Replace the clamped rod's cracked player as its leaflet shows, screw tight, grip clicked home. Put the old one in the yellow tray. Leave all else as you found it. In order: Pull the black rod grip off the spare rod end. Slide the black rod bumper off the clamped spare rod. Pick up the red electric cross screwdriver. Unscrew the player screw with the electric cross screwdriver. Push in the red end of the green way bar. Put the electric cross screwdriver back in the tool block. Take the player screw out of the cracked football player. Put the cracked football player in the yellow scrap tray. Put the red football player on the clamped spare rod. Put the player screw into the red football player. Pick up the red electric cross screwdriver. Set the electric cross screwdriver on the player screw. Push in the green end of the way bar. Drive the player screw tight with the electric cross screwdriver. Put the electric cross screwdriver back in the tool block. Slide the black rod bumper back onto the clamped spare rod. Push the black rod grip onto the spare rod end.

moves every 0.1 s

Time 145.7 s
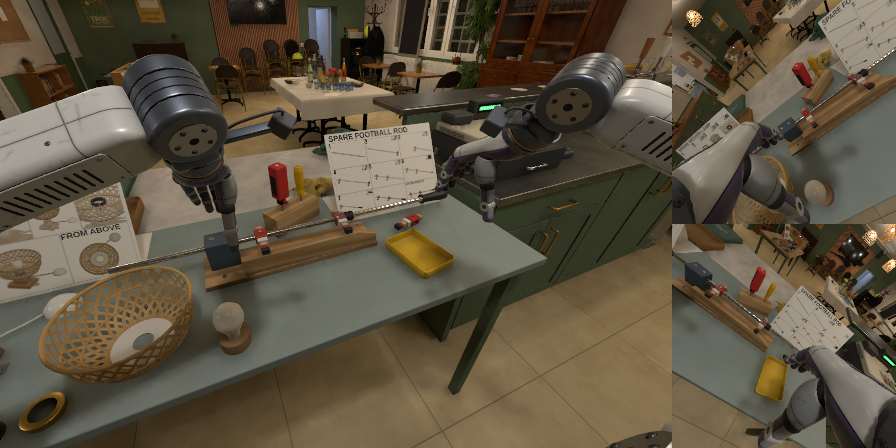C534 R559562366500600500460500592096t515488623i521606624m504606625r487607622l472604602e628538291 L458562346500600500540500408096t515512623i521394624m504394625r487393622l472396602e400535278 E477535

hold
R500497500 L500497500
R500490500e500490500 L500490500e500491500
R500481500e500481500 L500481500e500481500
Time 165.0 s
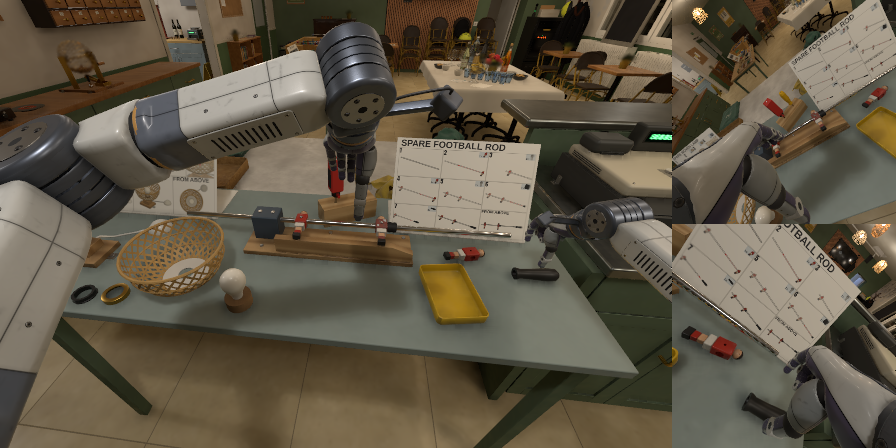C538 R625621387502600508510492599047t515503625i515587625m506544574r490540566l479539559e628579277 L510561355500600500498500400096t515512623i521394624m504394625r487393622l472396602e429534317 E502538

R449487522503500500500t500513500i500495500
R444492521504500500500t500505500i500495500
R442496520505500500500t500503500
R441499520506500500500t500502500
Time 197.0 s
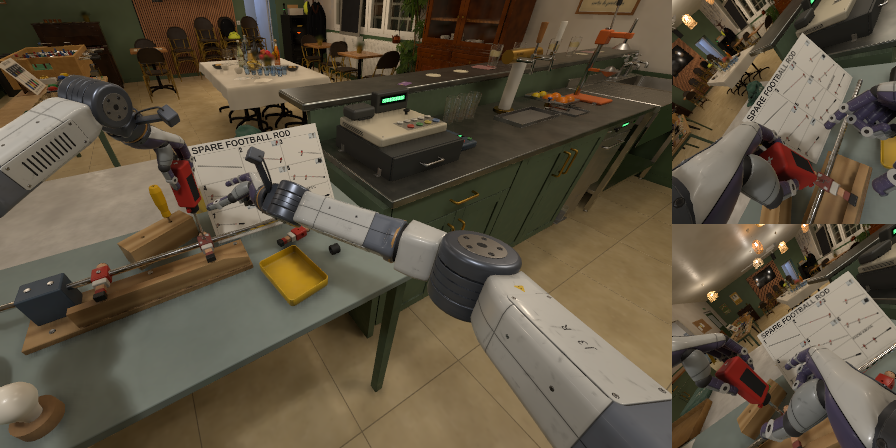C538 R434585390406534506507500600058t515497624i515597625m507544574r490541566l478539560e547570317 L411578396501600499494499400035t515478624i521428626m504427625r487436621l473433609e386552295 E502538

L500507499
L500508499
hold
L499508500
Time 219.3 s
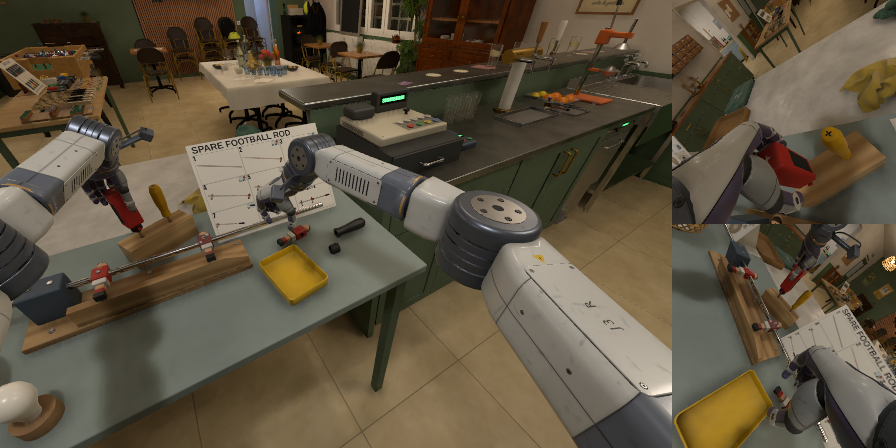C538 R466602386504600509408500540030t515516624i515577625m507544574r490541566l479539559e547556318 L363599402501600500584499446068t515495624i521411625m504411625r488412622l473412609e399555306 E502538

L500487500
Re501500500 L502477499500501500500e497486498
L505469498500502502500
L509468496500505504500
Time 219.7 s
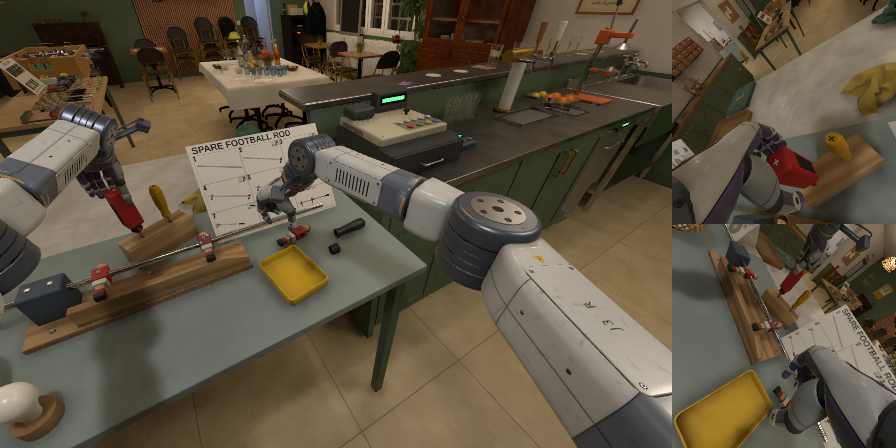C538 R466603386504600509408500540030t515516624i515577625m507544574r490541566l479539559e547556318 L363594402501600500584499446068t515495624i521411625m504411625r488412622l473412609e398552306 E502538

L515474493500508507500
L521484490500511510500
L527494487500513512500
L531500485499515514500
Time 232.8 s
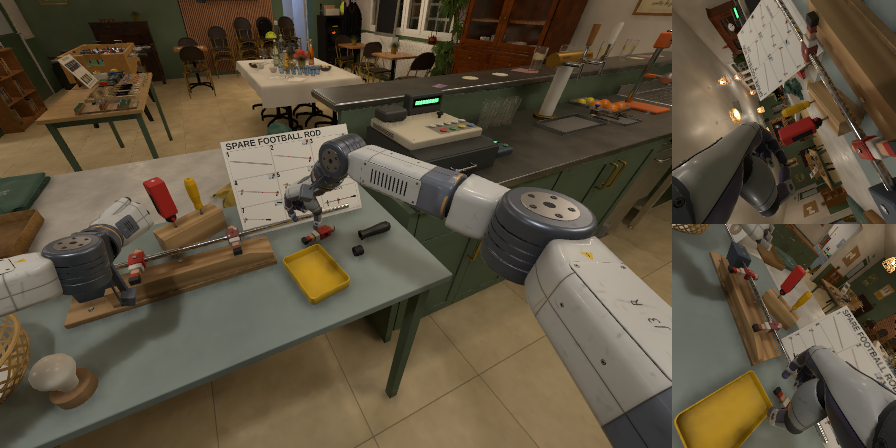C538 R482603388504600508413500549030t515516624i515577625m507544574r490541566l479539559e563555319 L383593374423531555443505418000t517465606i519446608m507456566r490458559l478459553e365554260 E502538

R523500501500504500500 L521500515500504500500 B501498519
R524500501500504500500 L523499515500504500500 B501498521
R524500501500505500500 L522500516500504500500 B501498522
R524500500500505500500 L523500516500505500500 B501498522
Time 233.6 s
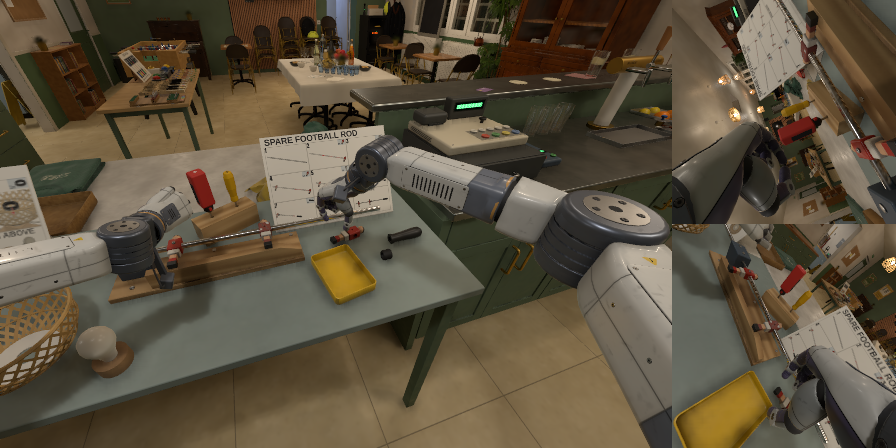C538 R501603389505600508420500560030t515516624i515577625m507544574r490541566l479539559e580554317 L401593386430531564434505425000t517465606i519446608m507456566r490458559l478459553e370554274 E502538

R528499498500505500500e522496494 L528500516500506500500 B501497525
R528501498499505500500e524498491 L528501516500506500500 B501497525
R529500497499505500500 L529500515500505500500 B501497526
R530500497500506500500 L531499516500505500500 B501497526
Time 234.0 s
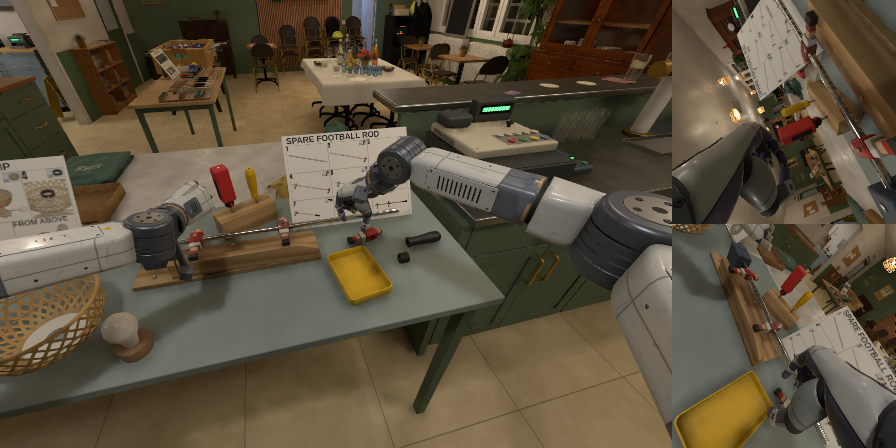C538 R512603388506600507424500565030t515516624i515577625m507544574r490541566l479539559e589553314 L412593393435531569429505430000t517465606i519446608m507456566r490458559l478459553e375554282 E502538

R530500496500506500500 L531500515500506500500 B501497526
R530500496500506500500 L532500514500506500500e515498521 B501497527
R530500495500505500500 L532500514500506500500e516497519 B500497527
R529500494500505500500 L532500514500506500500e517498520 B500497526
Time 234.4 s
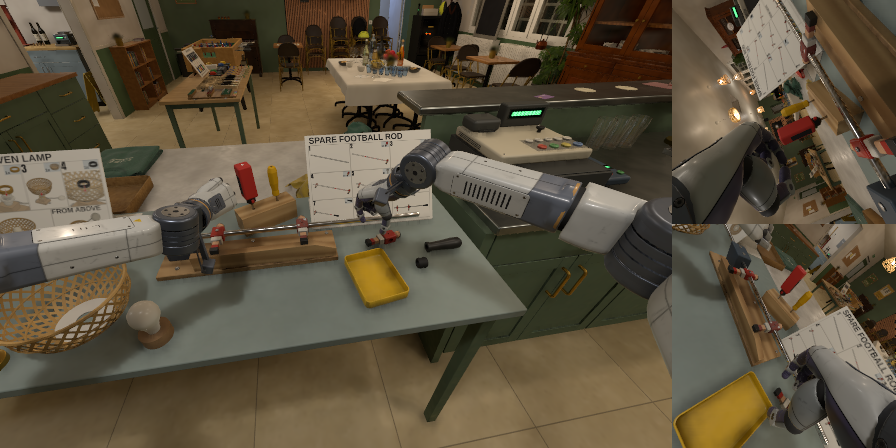C538 R524603386506600507429500571030t515516624i515577625m507544574r490541566l479539559e598553310 L424593399440531574424505436000t517465606i519446608m507456566r490458559l478459553e381554290 E502538

R530500493500505500500 L532500513500506500500e516501518 B501497526
R530499494500506500500 L533500512500506500500e517501518 B501497527
R529501494499506500500 L533501512500505500500e517501517 B500497527
R529500493500506500500 L533500511500505500500e518500517 B500497526
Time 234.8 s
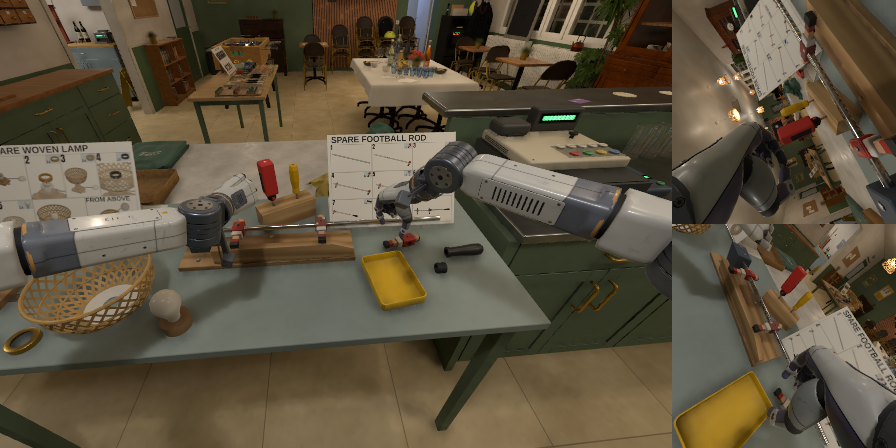C538 R535603384507600506435500576030t515516624i515577625m507544574r490541566l479539559e606552305 L437593404446531578419505442000t517465606i519446608m507456566r490458559l478459553e387554297 E502538

R529499492500505500500 L532499510500506500500e518500516 B501498526
R529500492500505500500 L532499510500506500500e518499515 B501498525
R528501493499505500500 L532500510500506500500e517501514 B500497525
R526500492500505500500 L532500509500505500500e518501514 B500497525
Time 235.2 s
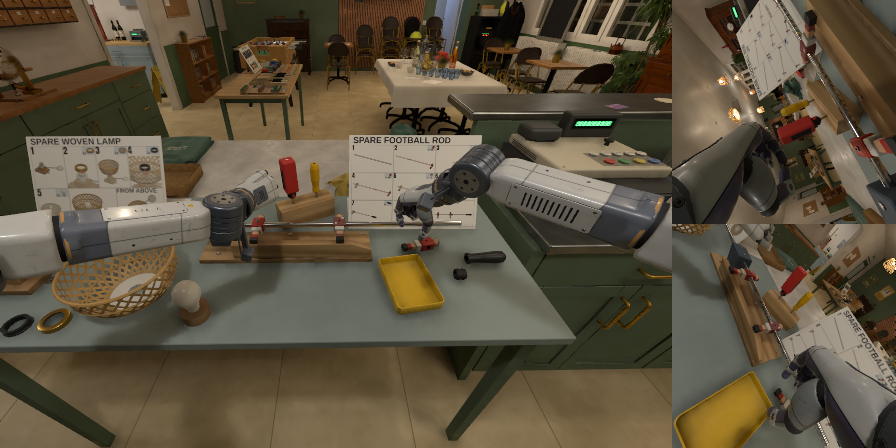C538 R546603381507600505440500580030t515516624i515577625m507544574r490541566l479539559e614552299 L449593408451531582415505448000t517465606i519446608m507456566r490458559l478459553e394553303 E502538

R526499491500506500500 L532500507500505500500e518501513 B500497525
R525500490500505500500 L531500507500505500500e518500513 B500498524
R525501491500505500500 L529501507500505500500e518501512 B500498523
R524500491500505500500 L529500507500505500500e517500511 B500498522
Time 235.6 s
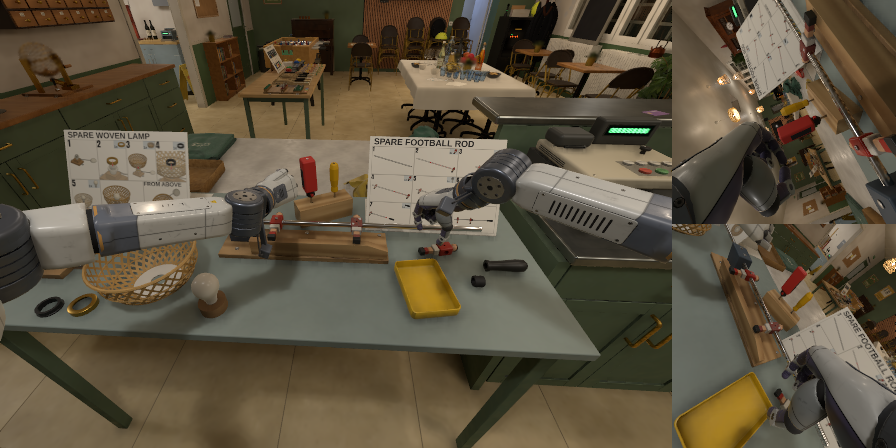C538 R556603378507600505446500584030t515516624i515577625m507544574r490541566l479539559e620552294 L461593412457531585412505453000t517465606i519446608m507456566r490458559l478459553e401554308 E502538

R523500491500505500500 L528500505500505499500e517501510 B500498521
R522499491500504500500 L528499504500505500500 B500498521
R521500491500504500500 L526500504500504500500 B500498520
R520500491500504500500 L526500504500504500500 B500498520
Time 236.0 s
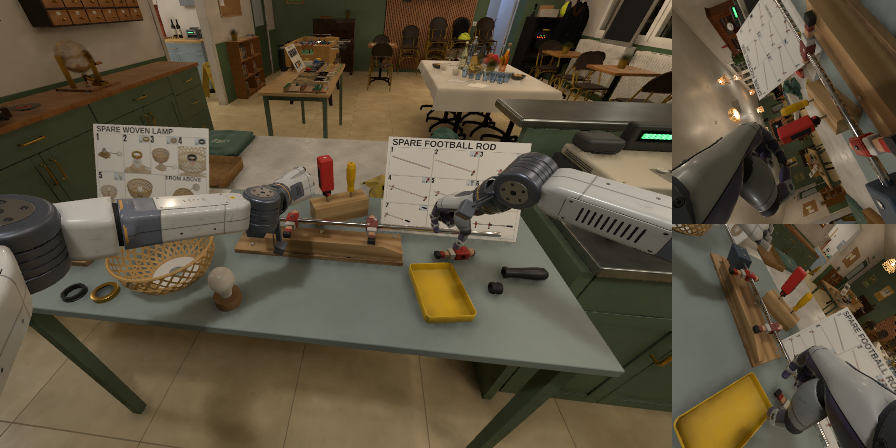C538 R564602375508600505451499587030t515516624i515577625m507544574r490541566l479539559e625552288 L472593414462531587409505459000t517465606i519446608m507456566r490458559l478459553e407554312 E502538

R519501491500504500500 L525500503500504500500 B500498518
R518501491499504500500e509496487 L523500503500504500500 B499498517
R517500492 L521500502500503500500 B499498516
R516499492500503500500 L520500501500503500500 B500499515
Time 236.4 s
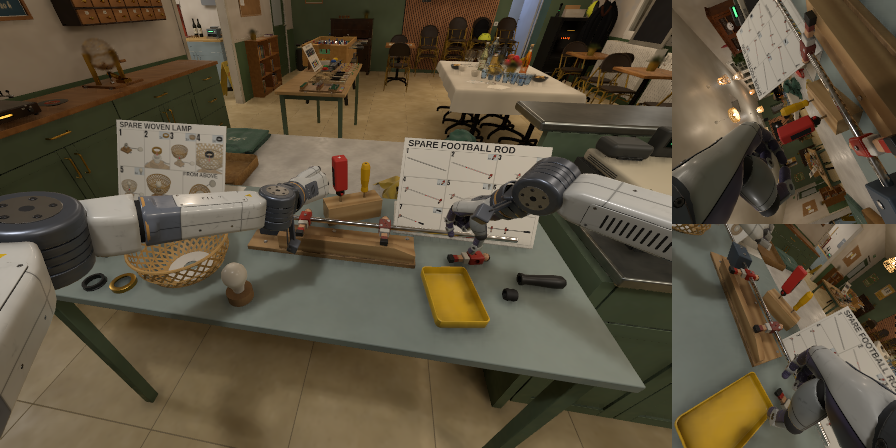C538 R571603372508600504455500589030t515516624i515577625m507544574r490541566l479539559e629551283 L480593415466531589407505463000t517465606i519446608m507456566r490458559l478459553e412555314 E502538

R514500493500503500500 L518500502500503500500 B501499514
R513501494500503500500 L518501503500503500500 B500499513
R512500494500503500500 L515501502500502500500 B499499512
R511500493 L515500500500502500500e511497504 B500499511
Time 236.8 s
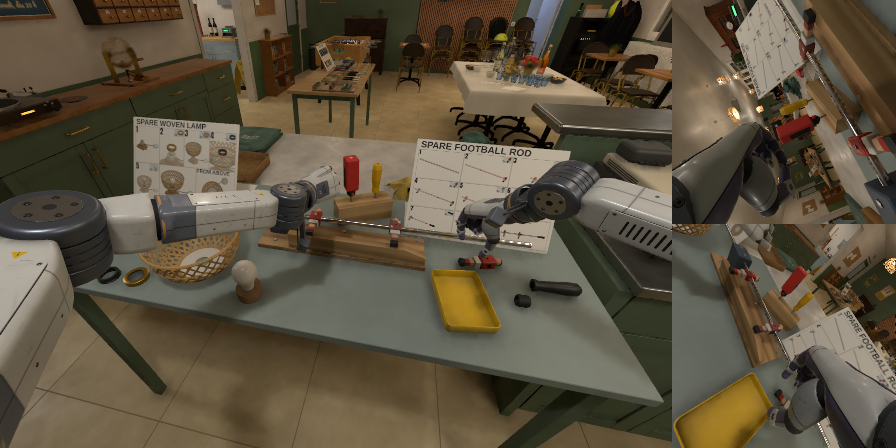C538 R577603369508600504459500591030t515516624i515577625m507544574r490541566l479539559e632551278 L488593416470531590406505467000t517465606i519446608m507456566r490458559l478459553e417555316 E502538

R509499494500502500500 L513498499500502500500 B500499509
R508500496 L511499502500502500500 B500499508
R507501497500502500500 L510501501500502500500 B500499507
R506500497 L507500501 B500500506
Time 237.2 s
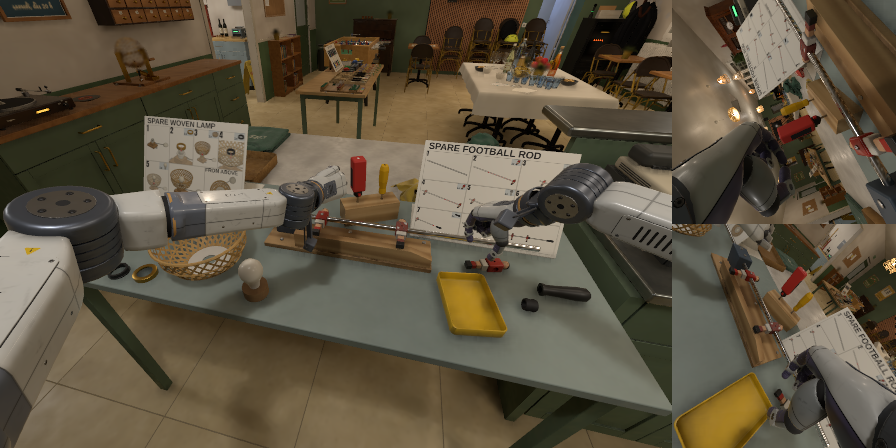C538 R580603367508600504461500592030t515516624i515577625m507544574r490541566l479539559e633551276 L492593416472531591405505469000t517465606i519446608m507456566r490458559l478459553e420554317 E502538

R504500497 L506500500500501500500 B500500505
R503499497 L503500499
L502501500 B500500502
L502501500
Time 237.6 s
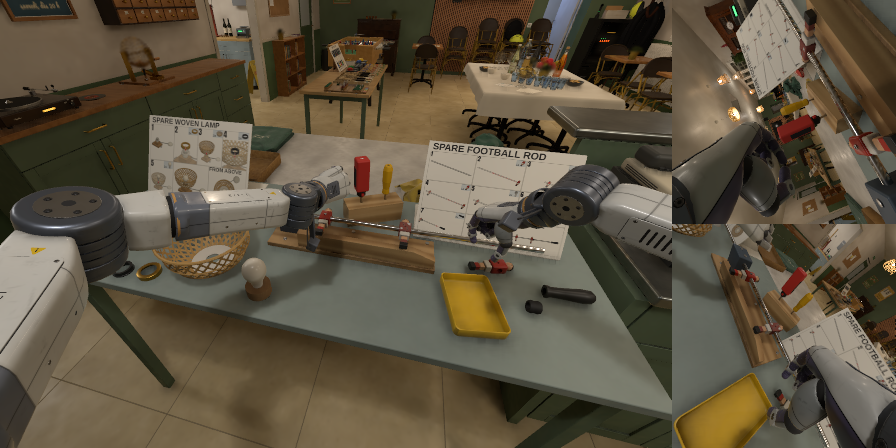C538 R581603367508600504462499592030t515516624i515577625m507544574r490541566l479539559e634552274 L494593416473531591405505470000t517465606i519446608m507456566r490458559l478459553e421555318 E502538

hold
R500500500
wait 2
R498501502501498499500
R495502505502496498500
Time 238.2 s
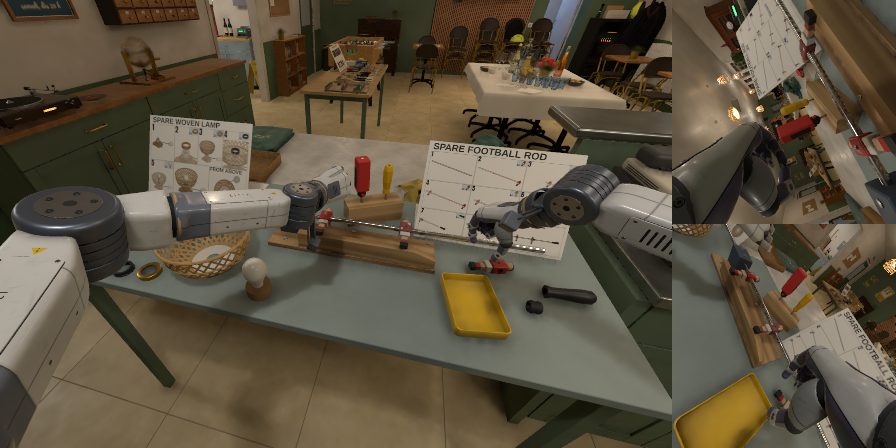C538 R581603367508600504461499592030t515516624i515577625m507544574r490541566l479539559e634552275 L495593416473531591405505470000t517465606i519446608m507456566r490458559l478459553e421555318 E502538

R491503509504493497500
R487505514505490496500
R483506518507486494500
R480507521508484492500
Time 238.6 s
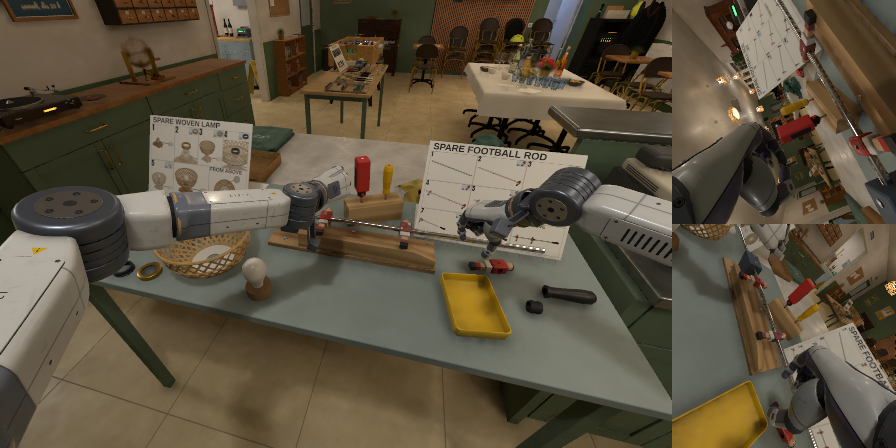C538 R577604372512599512450496586030t515516624i515577625m507544574r490541566l479539559e632553279 L495593416473531591405505470000t517465606i519446608m507456566r490458559l478459553e421555318 E502538

R479508522509483492500
R479509522509483492500
R480508522509483492500
R480508522510483492500
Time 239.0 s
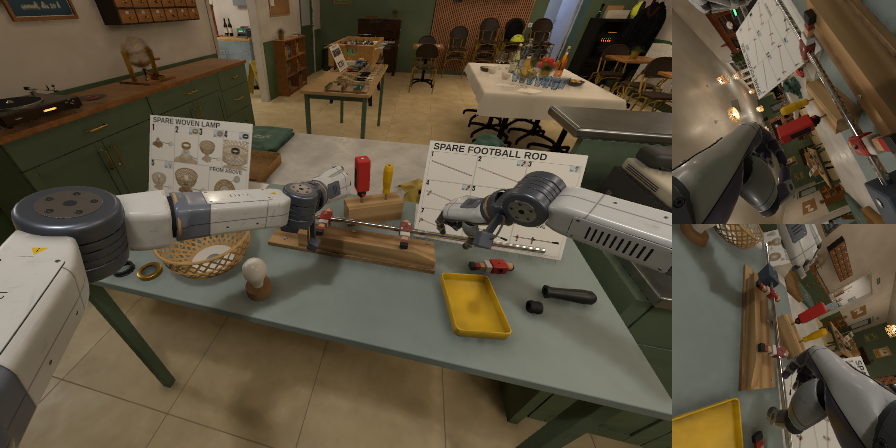C538 R569607380518595526431493572030t515516624i515577625m507544574r490541566l479539559e627554286 L495593416473531591405505470000t517465606i519446608m507456566r490458559l478459553e421555318 E502538

R480508522510483493500
R480509522509483493500e486502517
R480508522509483492500
R480508522509483492500
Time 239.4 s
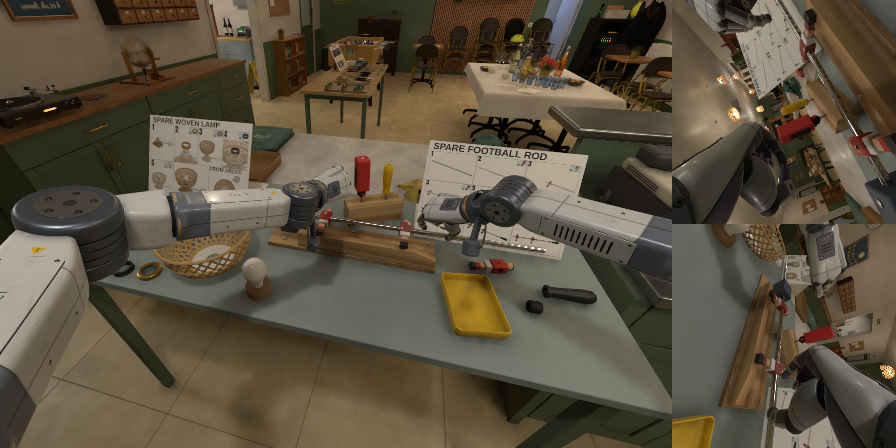C538 R561610389520589542416493554030t515516624i515577625m507544574r490541566l479539559e621555293 L495593416473531591405505470000t517465606i519446608m507456566r490458559l478459553e421555318 E502538

R480508522509483492500
R481509522509483493500
R482511521508484493500
R484514519508486494500
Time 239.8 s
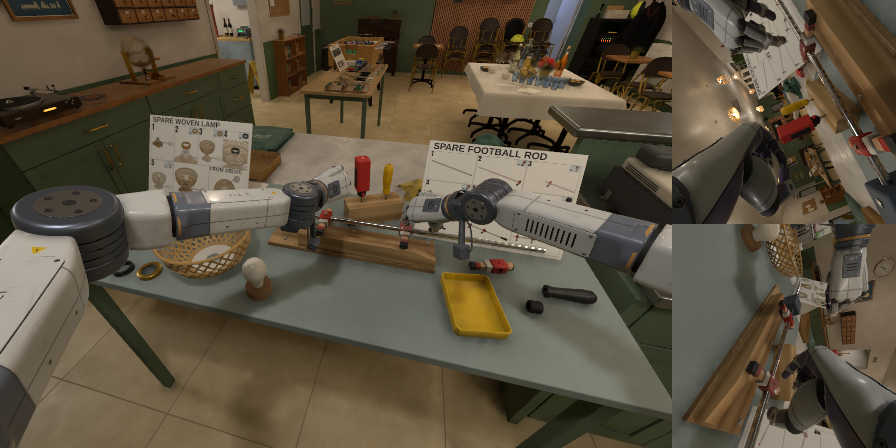C538 R554613398517581556406497533030t515516624i515577625m507544574r490541566l479539559e614559299 L495593416473531591405505470000t517465606i519446608m507456566r490458559l478459553e421555318 E502538

R487519515506490495500
R490523512504493497500
R493525508502496498500
R495525505
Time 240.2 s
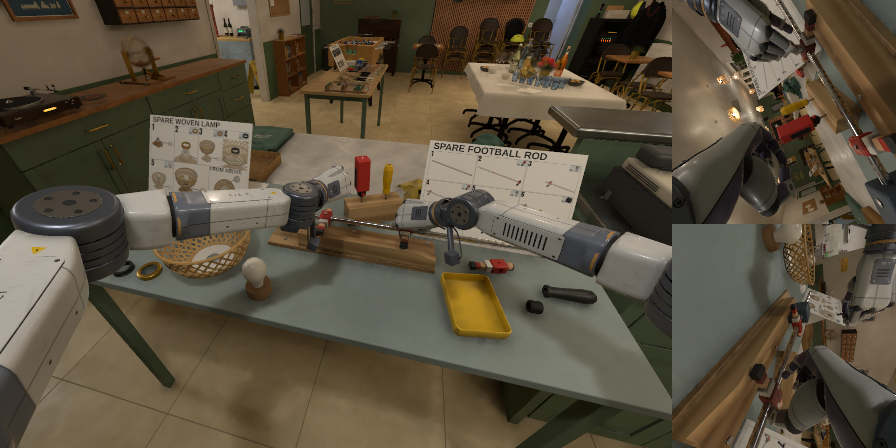C538 R549621403515577562403500523030t515516624i515577625m507544574r490541566l479539559e609565303 L495593416473531591405505470000t517465606i519446608m507456566r490458559l478459553e421555318 E502538

R497519503
R498513501
Re498498502
hold
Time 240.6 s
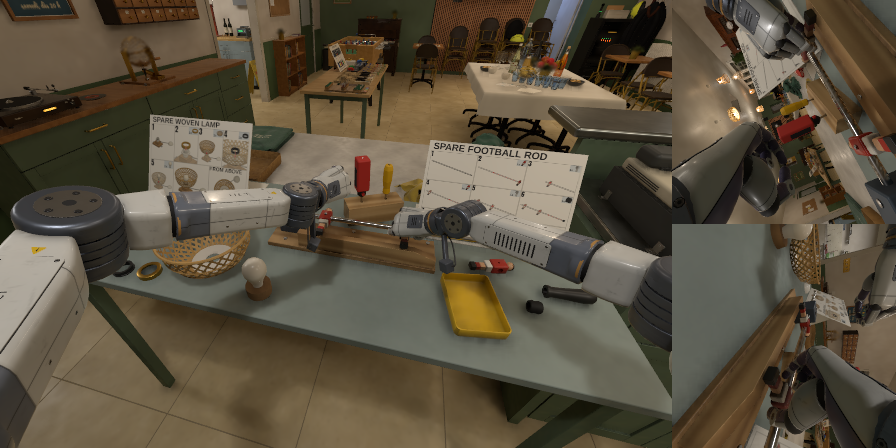C538 R548627404515577563403500523030t515516624i515577625m507544574r490541566l479539559e607568303 L495593416473531591405505470000t517465606i519446608m507456566r490458559l478459553e421555318 E502538

hold
hold
hold
Rt500505500i500495500
hold
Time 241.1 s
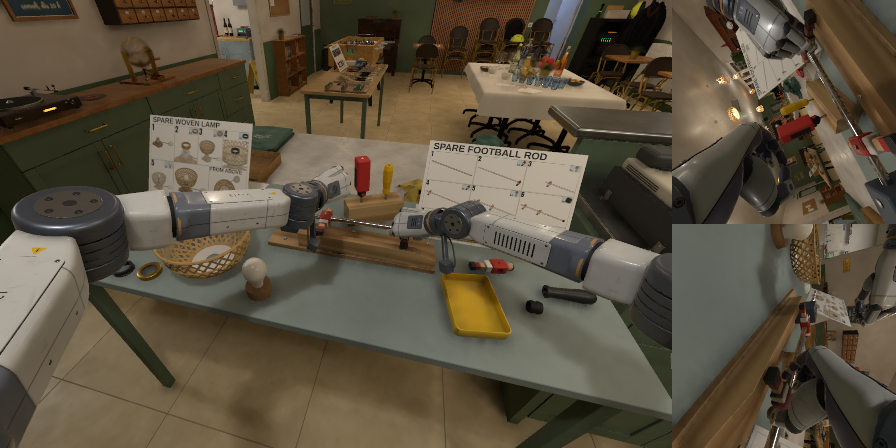C538 R548627404515577563403500523026t515518625i515575625m507544574r490541566l479539559e607567304 L495593416473531591405505470000t517465606i519446608m507456566r490458559l478459553e421555318 E502538

R500500500t500505500i500495500
Rt500504500i500495500
Rt500504500i500495500
Rt500504500i500495500
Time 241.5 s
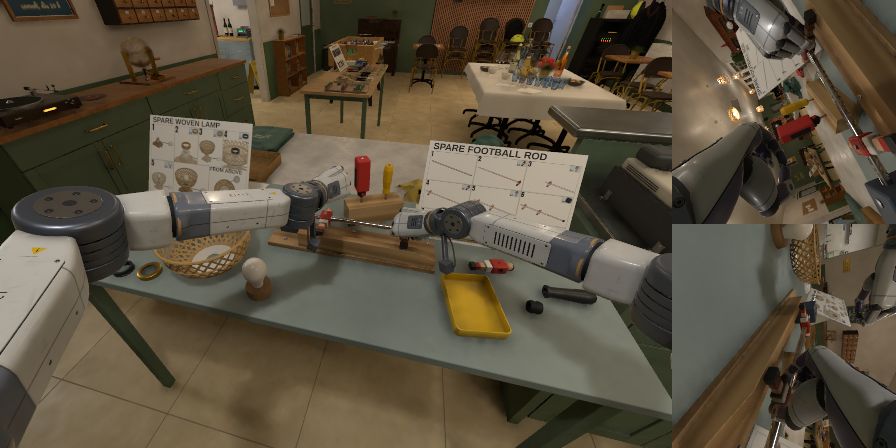C538 R548627404515577563403500523018t516523625i515569625m507544574r490541566l479539559e607567304 L495593416473531591405505470000t517465606i519446608m507456566r490458559l478459553e421555318 E502538

Rt500505500i500495500
Rt500505500i500495500
Rt500505500i500497500
Rt500504499i501495499
Rt500510497i501489497m500500498r500500498l500500498
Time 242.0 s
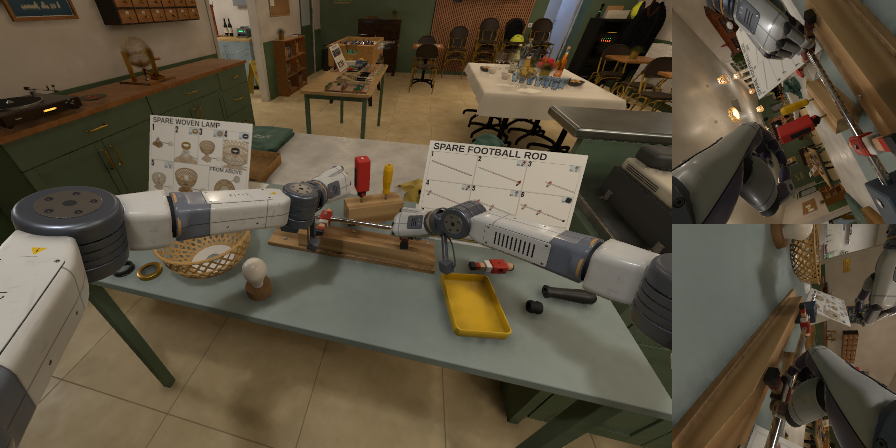C538 R548627404515577563403500523013t515527625i515566626m507544574r490541566l479539559e607567304 L495593416473531591405505470000t517465606i519446608m507456566r490458559l478459553e421555318 E502538

Rt501516495i502483494m500500497r500500497
R505500499t501517495i502483494m500500497l500500497
R514500497t501518495i503482494m500500497r500500497
R527500494i503483495m500500497r500500497l501500498
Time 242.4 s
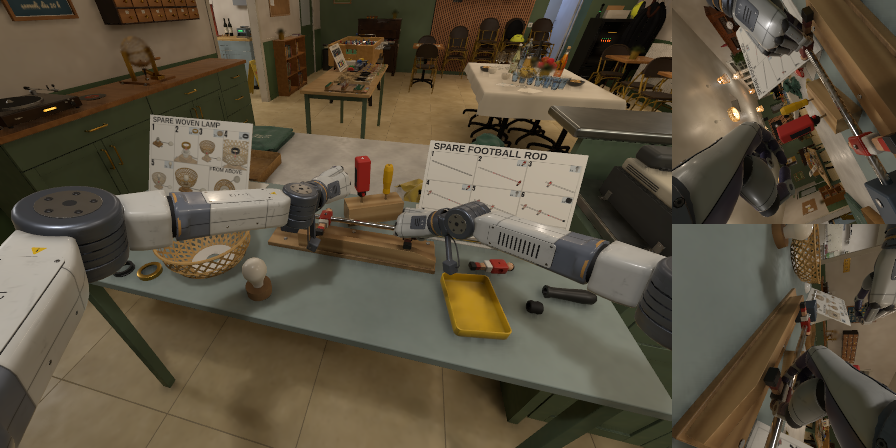C538 R550627404515577563403500523012t515527624i515565625m507544570r490540563l479540557e608567303 L495593416473531591405505470000t517465606i519446608m507456566r490458559l478459553e422555317 E502538

R540500490m500500497l501501498
R550500487m500500497r500500497l500501498
R557500486
R560500485m500500497r500501497l500500498e527505471
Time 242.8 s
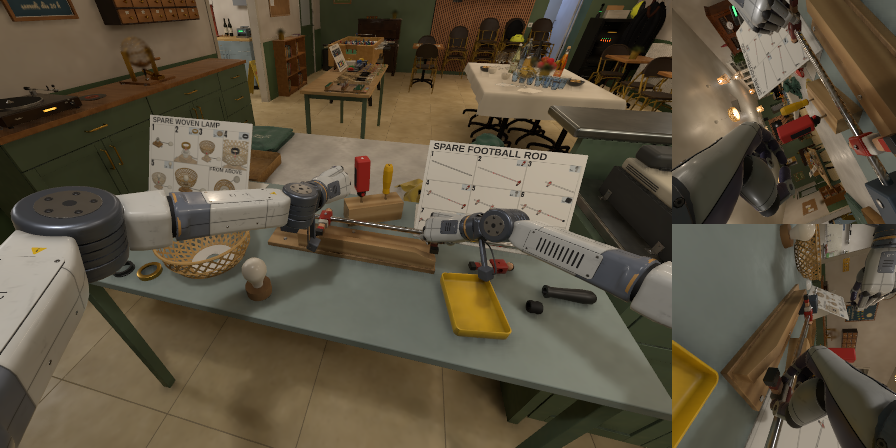C538 R570627399515577563403500523012t515527624i516565625m507544566r491540559l479540554e617570294 L494593416473531591405505470000t517465606i519446608m507456566r490458559l478459553e421555318 E502538

R561500485e524504472
R561500485m500500497l500501498e521503473
R561501485t502518495m500501498r499501498e518504474
R562500485e516504476
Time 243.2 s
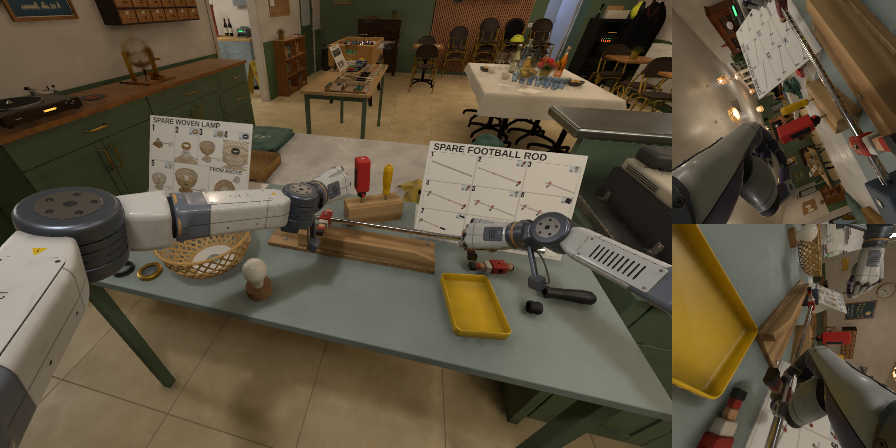C538 R594627394515577563403500523012t515527624i516565625m507545563r490542557l478541552e626571284 L495593416473531591405505470000t517465606i519446608m507456566r490458559l478459553e421555318 E502538

R561500485e513504480
R562500485e511503481
R561500485e508502485
R560500485e506501489
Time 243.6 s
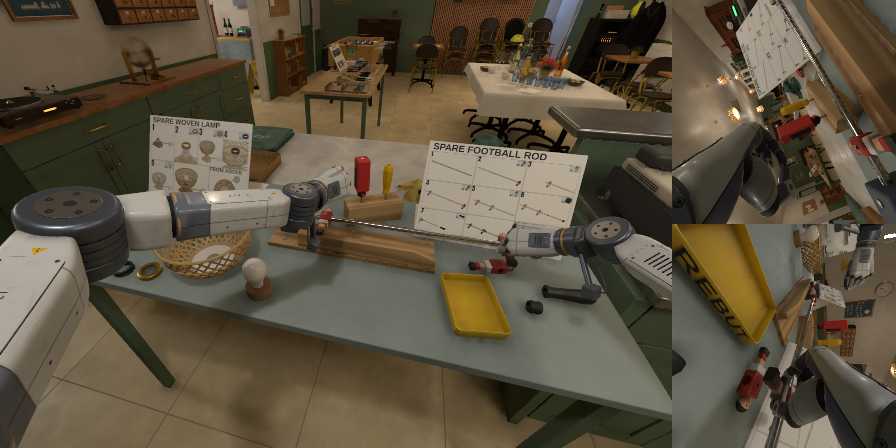C538 R617627388514577563403500523013t516527624i516565625m507545563r490542556l478541552e631573277 L495593416473531591405505470000t517465606i519446608m507456566r490458559l478459553e421555318 E502538

R561500485e504500493
R557501486
R552500487
R541500490
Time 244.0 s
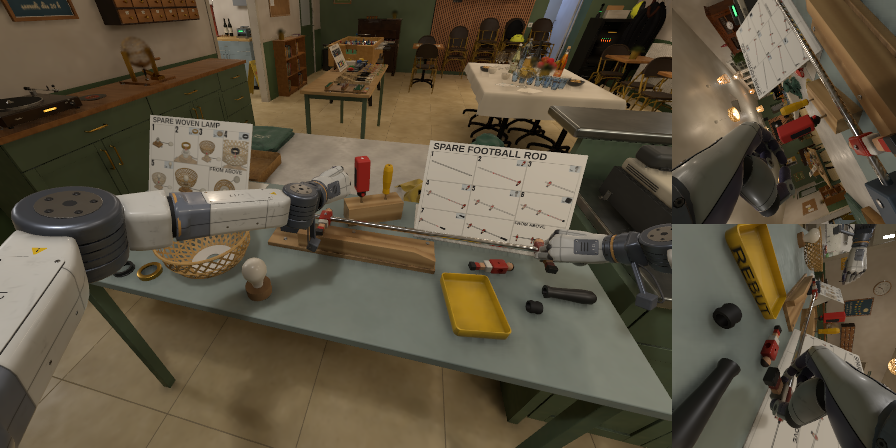C538 R636627384514577563403500523013t516527624i516565625m507545563r490542556l478541552e631573275 L494593416473531591405505470000t517465606i519446608m507456566r490458559l478459553e421555318 E502538

R528500493
R515500496
hold
hold
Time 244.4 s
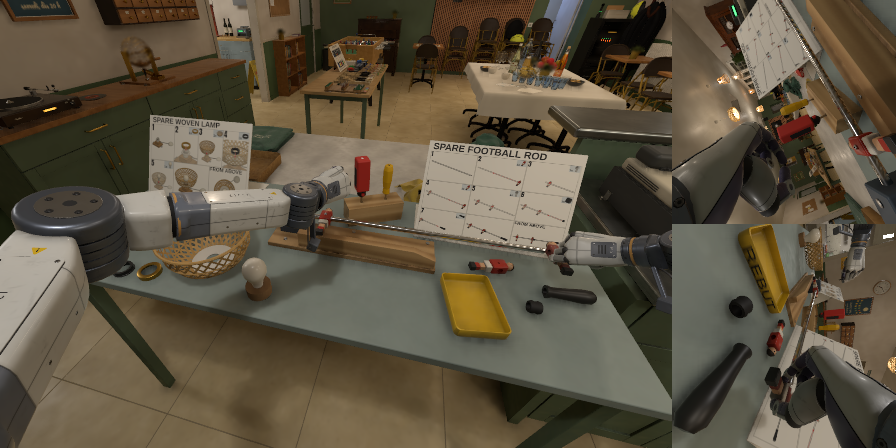C538 R644627382514577563403500523013t516527624i516565625m507545563r490542556l478541552e631573276 L494593416473531591405505470000t517465606i519446608m507456566r490458559l478459553e421555317 E502538

R500500500
hold
hold
R500494498
R499488495
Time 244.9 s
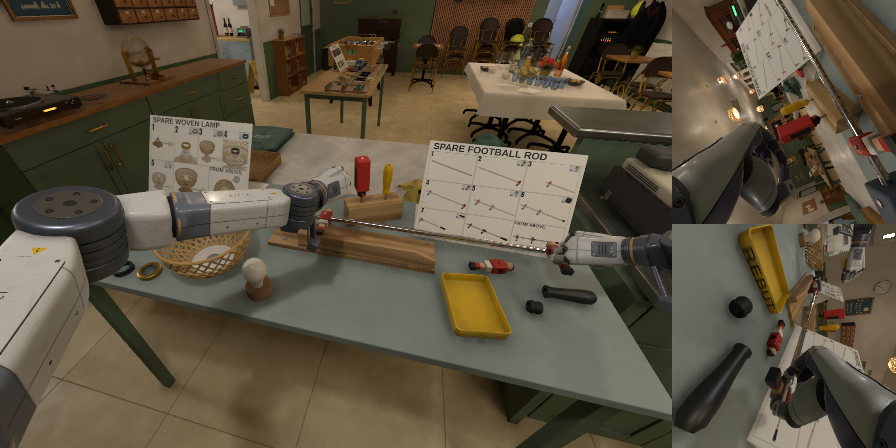C538 R644627382515577562403500523013t516527624i516565625m507545563r490542556l478541552e631573276 L494593416473531591405505470000t517465606i519446608m507456566r490458559l478459553e421555317 E502538

R496481490501499500500
R490477485501498500500
R479476481501496500500
R468480478501493500500e515486468
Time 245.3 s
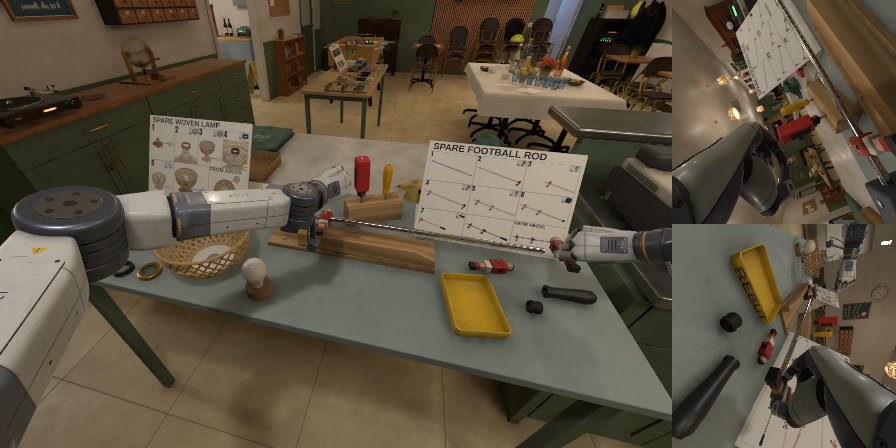C538 R639618376513576564402500519013t516527624i516565625m507545563r490542556l478541552e636569268 L494593416473531591405505470000t517465606i519446608m507456566r490458559l478459553e421555318 E502538

R457488477501491500500e513486472
R451495477501490501500
R446499478502489501500
R446500478502488501500
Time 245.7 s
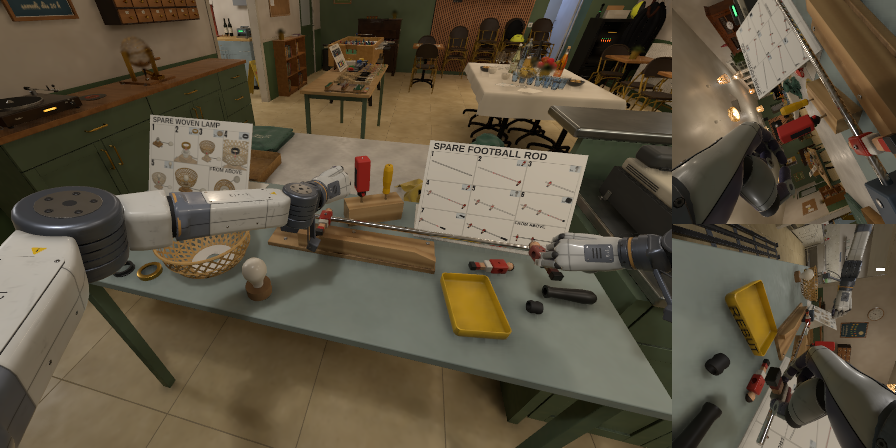C538 R620616367504575566400500506013t516527624i516565625m507545563r490542556l478541552e640565257 L495593416473531591405505470000t517465606i519446608m507456566r490458559l478459553e421555318 E502538

R445500478502488500500
R446501478502488500500
R449504480502490500500
R452509483501491501500
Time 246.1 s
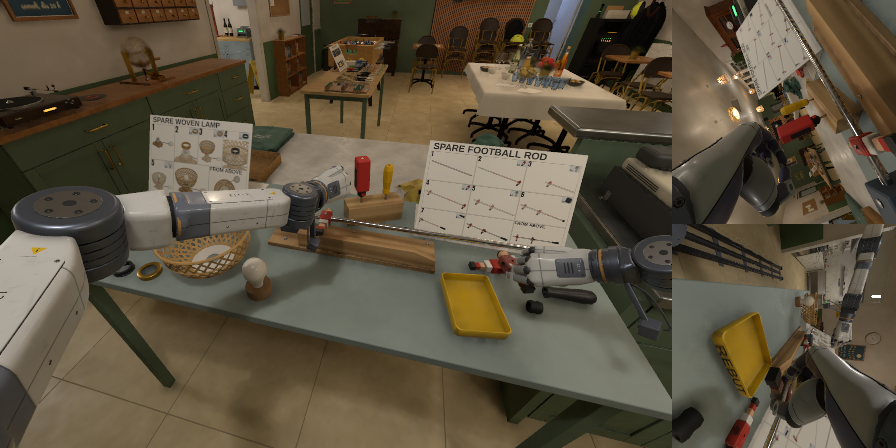C538 R600616359495573568400500492013t516527624i516565625m507545563r490542556l478541552e642564253 L495593416473531591405505470000t517465606i519446608m507456566r490458559l478459553e421555318 E502538

R459518489501493501500
R466526494500495501500
R475531499500497500500e496509511
R482530501
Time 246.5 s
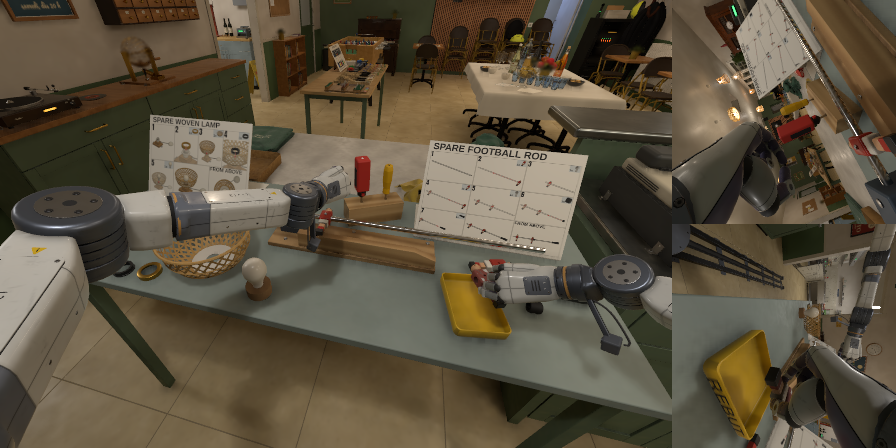C538 R587627356490573568401500486013t516527624i516565625m507545563r490542556l478541552e641568255 L495593416473531591405505470000t517465606i519446608m507456566r490458559l478459553e421555317 E502538

R488523502
R493516501
R497507501
R499503500
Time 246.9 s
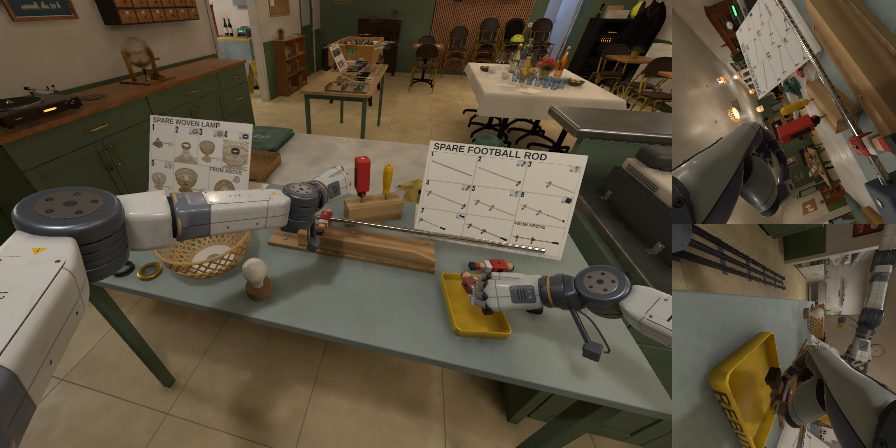C538 R585632357490573568401500486013t516527624i516565625m507545563r490542556l478541552e639570257 L495593416473531591405505470000t517465606i519446608m507456566r490458559l478459553e421555318 E502538

hold
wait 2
R501505500500498500500
R501510499500497500500
R502518499500495501500
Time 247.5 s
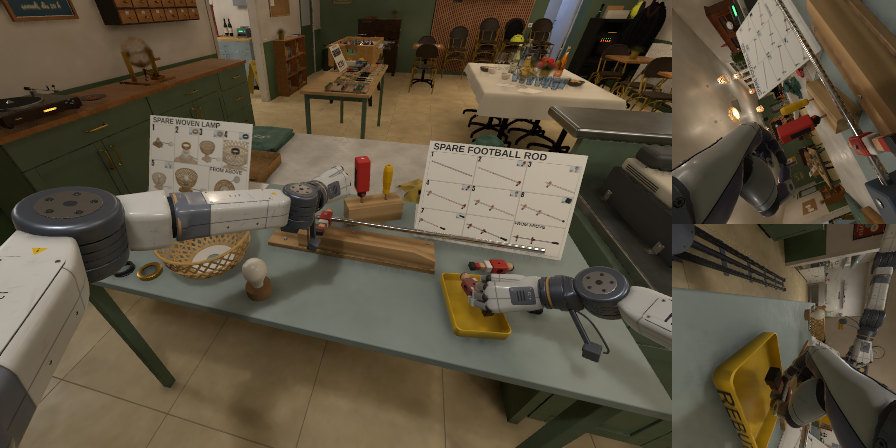C538 R585634357489573568401500484013t516527624i516565625m507545563r490542556l478541552e639571258 L495593416473531591405505470000t517465606i519446608m507456566r490458559l478459553e421555318 E502538

R502521499500495501500
R502519499500495500500
R501512500t501513496i501487496r500501500l500500499
Rt500505499i500495499l500500499
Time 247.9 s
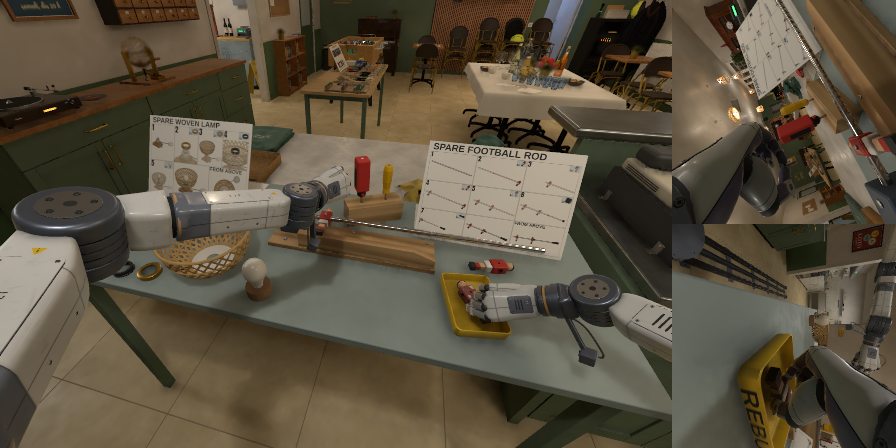C538 R585641356484572567402499478013t516527624i515565625m507545563r490542556l478542551e638575259 L494593416473531591405505470000t517465606i519446608m507456566r490458559l478459553e421555317 E502538

Rt500499500i500501500r500499500l500500501
Rt500497500i501503500r500499500l500500501
Rt500495500i501505500
Rt499491500i500510500m500499505r500500503l501498502
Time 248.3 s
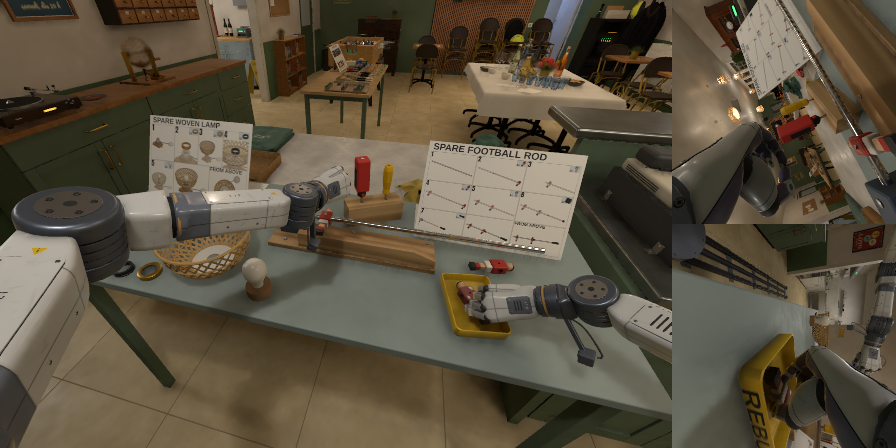C538 R585641356485572567402500478018t516524624i516568625m507545563r490541556l478541552e638575260 L495593416473531591405505470000t517465606i519446608m507456566r490458559l478459553e421555318 E502538

Rt500494500i500508500m500499506r500499504l501499503
Ri500504500m499500506r500499507l501498504
Rt500499500m499500506l500499505
Rm500499505r500500504
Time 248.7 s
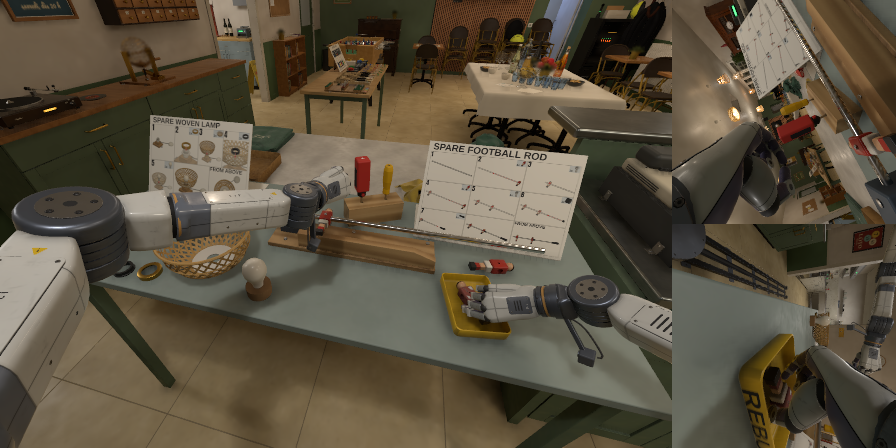C538 R585641356485572567402500478027t515518624i516576626m506544569r490540562l479539556e638575260 L495593416473531591405505470000t517465606i519446608m507456566r490458559l478459553e421555318 E502538

Ri499500500m500499504r500500502
Rr500500502l501500502
hold
hold
R500490500
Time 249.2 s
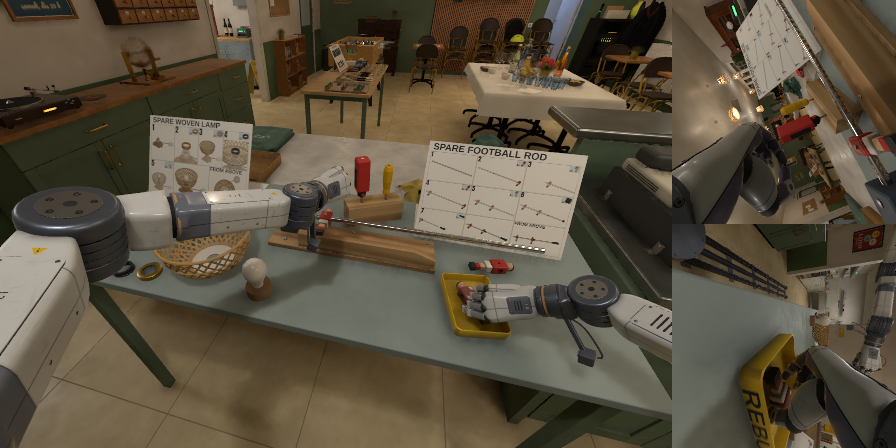C538 R585641356485573567402500478027t515518624i515576626m506543574r490540566l479539560e638575260 L495593416473531591405505470000t517465606i519446608m507456566r490458559l478459553e421555318 E502538

R501480500t500505500i500494500
R505468504501502500500
R511465510501504500500t500505500i500494500
R522468519501507500500t500505500i500494500e502488502
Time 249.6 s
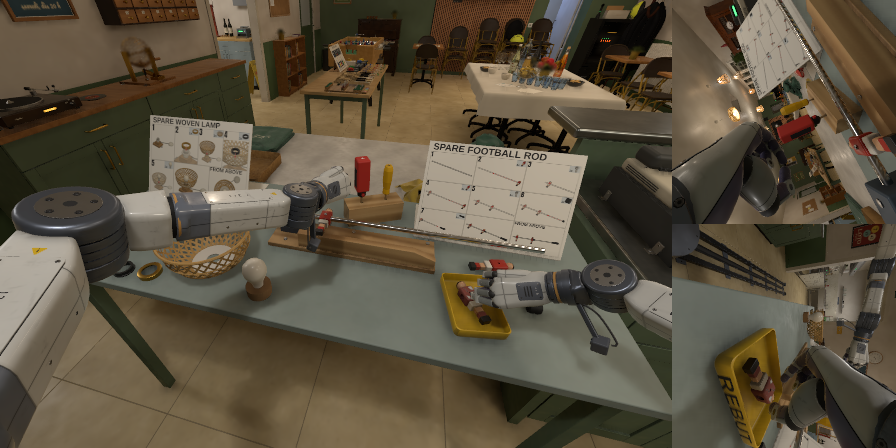C538 R588629359487572568402500481019t515523625i515570626m506543574r490540566l479539560e639571258 L495593416473531591405505470000t517465606i519446608m507456566r490458559l478459553e421555318 E502538

R530475528501510501500t500504500i500494500e500491506
R538485536502512501500t499504500i500494500
R540493540502513500500t500505500i501493500
R536502541502512500500t500505500i501493500
